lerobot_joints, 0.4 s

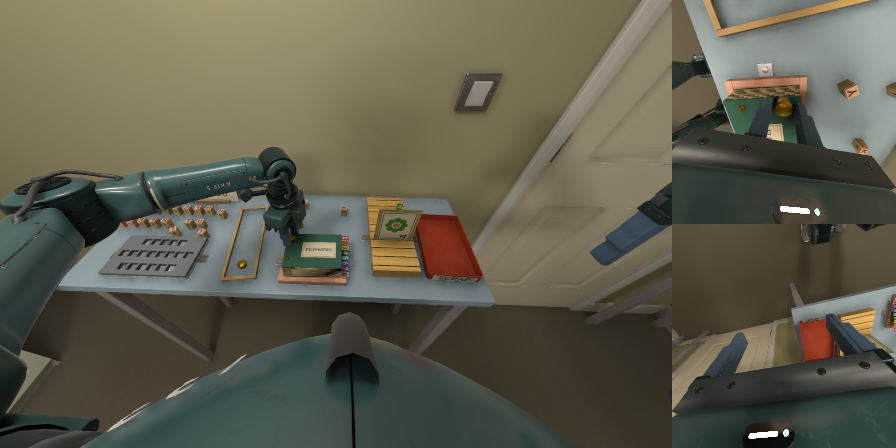R joints 58 89 -27 125 -72 115 -140, 293 -381 1147, 0 0 -100, 0 100 0, 110. L joints 78 33 -88 91 -100 86 -48, 489 142 924, -1 1 -100, 96 -27 -1, 31. Torso joints 441. Base. Head 3 46. Camera 110 4 1370, 70 3 -72, 5 -100 0
{"right_j1.pos": 57.8, "right_j2.pos": 88.7, "right_j3.pos": -27.4, "right_j4.pos": 124.8, "right_j5.pos": -72.1, "right_j6.pos": 114.9, "right_j7.pos": -140.3, "right_grip.pos": 100, "left_j1.pos": 77.9, "left_j2.pos": 33.1, "left_j3.pos": -88.1, "left_j4.pos": 90.7, "left_j5.pos": -100.4, "left_j6.pos": 86.2, "left_j7.pos": -47.8, "left_grip.pos": 28, "t1.pos": 441.1, "forward.pos": 0.0, "left.pos": 0.0, "turn_left.pos": 0.0, "pan.pos": 2.9, "tilt.pos": 45.9}

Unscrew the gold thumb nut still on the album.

{"right_j1.pos": 57.8, "right_j2.pos": 88.7, "right_j3.pos": -27.4, "right_j4.pos": 124.8, "right_j5.pos": -72.1, "right_j6.pos": 115.0, "right_j7.pos": -140.2, "right_grip.pos": 100, "left_j1.pos": 79.4, "left_j2.pos": 33.4, "left_j3.pos": -90.2, "left_j4.pos": 91.1, "left_j5.pos": -99.2, "left_j6.pos": 84.8, "left_j7.pos": -100.1, "left_grip.pos": 28, "t1.pos": 441.1, "forward.pos": 0.0, "left.pos": 0.0, "turn_left.pos": 0.0, "pan.pos": 2.8, "tilt.pos": 45.9}
